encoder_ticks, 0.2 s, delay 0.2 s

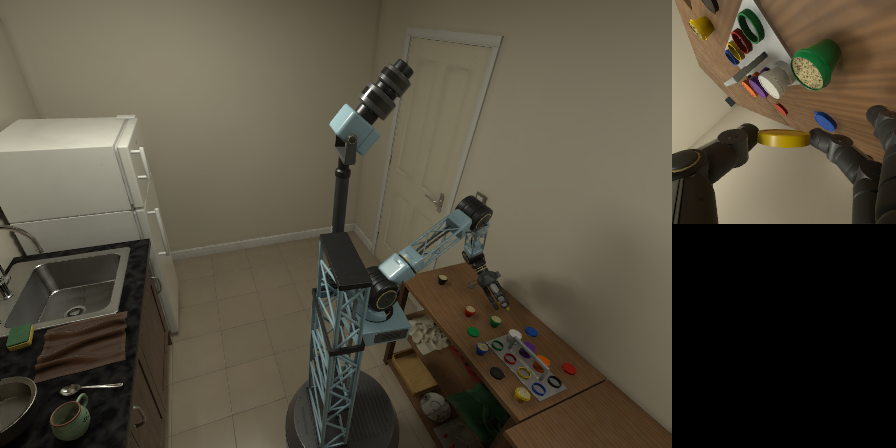R joints -12 55 14 95 -77 76 12, 776 24 123, 22 -84 -49, 56 53 -64, 51, tips 0 -38 176, 30 94 176, 0 36 178, -30 95 176. Torso joints 532. Base. Camera -406 -870 1261, 25 81 -53, 96 -25 7
1915,2670,2203,3131,1177,2916,2181,51,0,-38,176,30,94,176,0,36,178,-30,95,176,532,0,0,2048

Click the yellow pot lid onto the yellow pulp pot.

1938,2678,2235,3076,1213,2941,1855,36,0,-30,174,30,94,176,0,25,175,-30,95,176,532,0,0,2048
